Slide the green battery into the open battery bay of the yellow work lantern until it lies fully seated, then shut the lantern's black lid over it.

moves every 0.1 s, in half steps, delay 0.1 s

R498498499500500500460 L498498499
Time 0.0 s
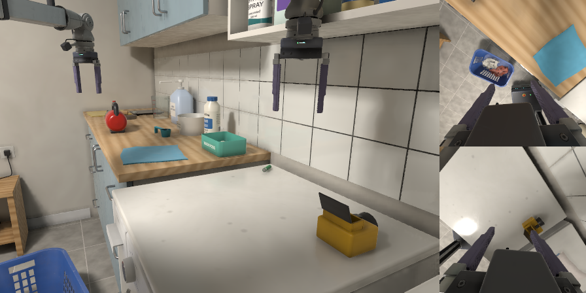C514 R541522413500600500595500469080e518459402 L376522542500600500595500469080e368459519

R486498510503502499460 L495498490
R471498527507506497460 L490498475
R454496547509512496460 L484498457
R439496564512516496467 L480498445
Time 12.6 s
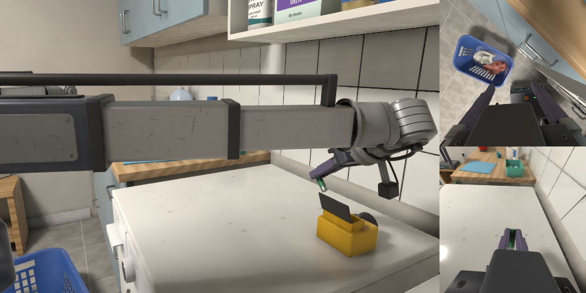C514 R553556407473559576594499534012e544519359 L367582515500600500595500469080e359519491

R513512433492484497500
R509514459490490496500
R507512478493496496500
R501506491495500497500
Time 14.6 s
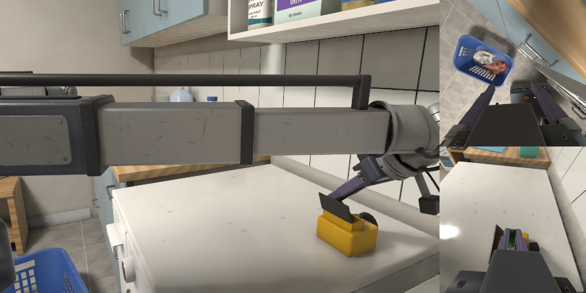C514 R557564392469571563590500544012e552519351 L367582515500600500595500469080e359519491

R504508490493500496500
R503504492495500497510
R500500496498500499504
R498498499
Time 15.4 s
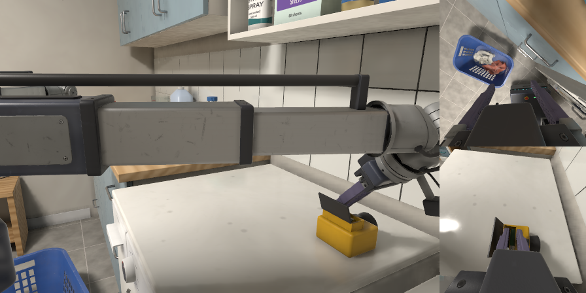C514 R559567390471575559590500544016e551519351 L367582515500600500595500469080e359519491

hold
R503480499510500506500
R507460497521500511500
R504446493529502514500
R492440490531500515500
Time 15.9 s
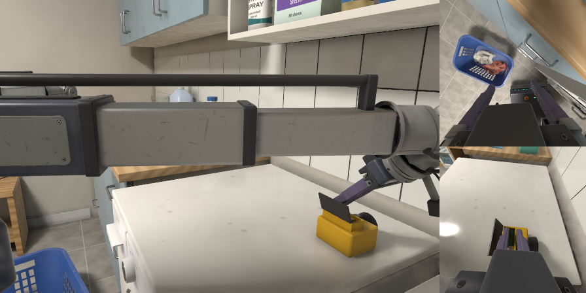C514 R559563390468569565590500544016e554519348 L367582515500600500595500469080e359519491

R472452480523500512500
R455470470514500508500
R446490466503500502500
R446504466497500498500
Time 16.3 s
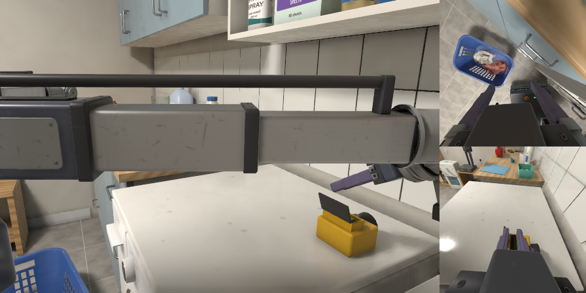C514 R555554386463555575590501544016e552519339 L367582515500600500595500469080e359519491

R458516474492500495500
R474522481487500494500
R497520493487498494500
R514516504492498495500
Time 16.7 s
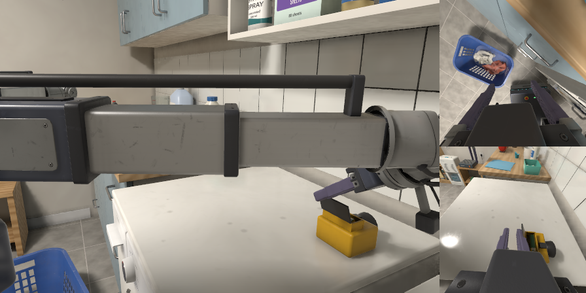C514 R546557380465560572590500543016e543519336 L367582515500600500595500469080e359519491

R526512511493500496500
R531510515492500497500
R533512518490500496500
R532518517490500494500
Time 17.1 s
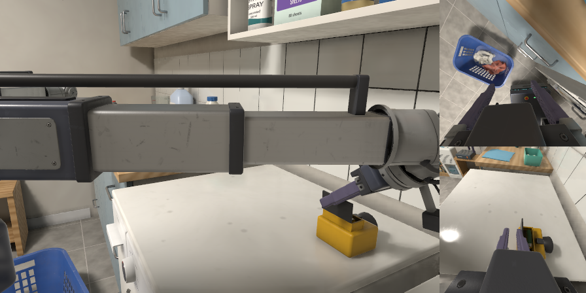C514 R551560381466565568590500544016e547519339 L367582515500600500595500469080e359519491

R527518514488500493500
R521516511490500494500
R514514508490500496500
R508510505492500497500
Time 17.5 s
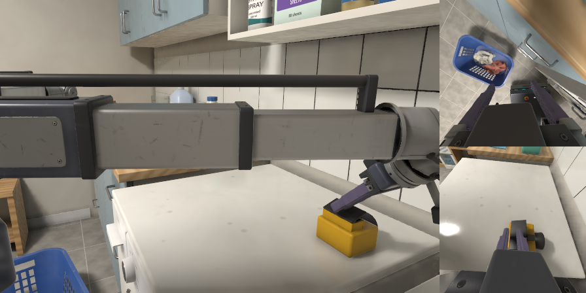C514 R557564385469571563590500544016e551519345 L367582515500600500595500469080e359519491

R503506502495500497500
hold
hold
hold
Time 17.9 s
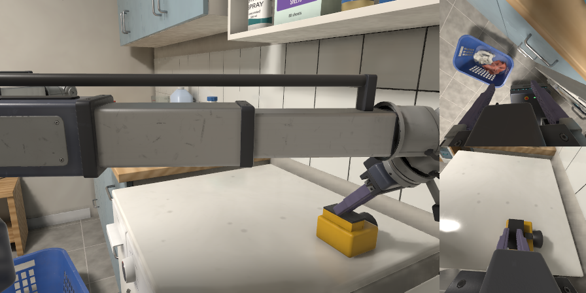C514 R558566385470574560590500544016e552519347 L367582515500600500595500469080e359519491

R497484501510500504500
R493466503518502509540
R485452502525502513540
R472444499529500514540
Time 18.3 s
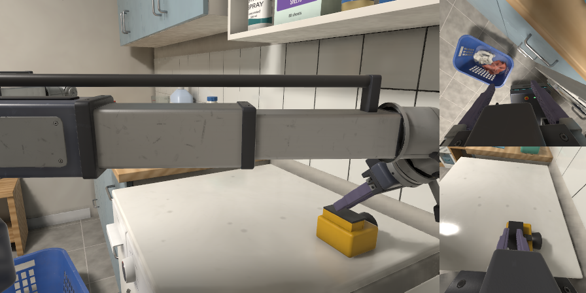C514 R558563386469569565590500544016e552519344 L367582515500600500595500469080e359519491

R459444498528500512540
R448450493523500512540
R429466486515500507540
R415484482505500503540
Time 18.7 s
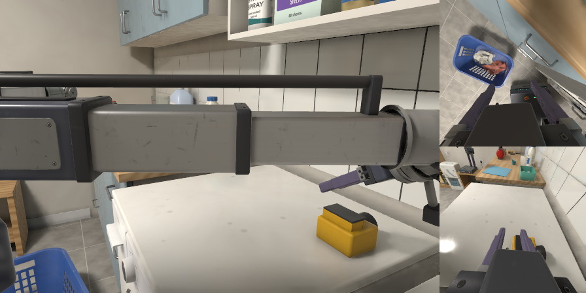C514 R550552385463553577590500543038e548519338 L367582515500600500595500469080e359519491

R419494483502498501533
R438496485
R466498491
R488498497500500500500
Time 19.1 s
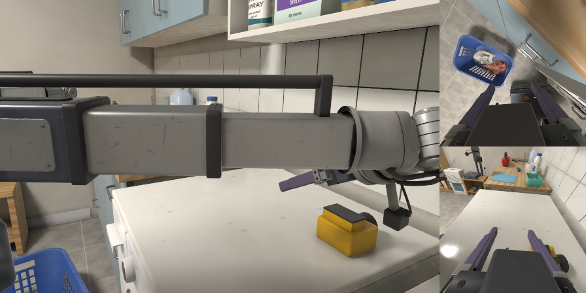C514 R534551381462550578590500544072e533519334 L367582515500600500595500469080e359519491

hold
hold
hold
R499498502
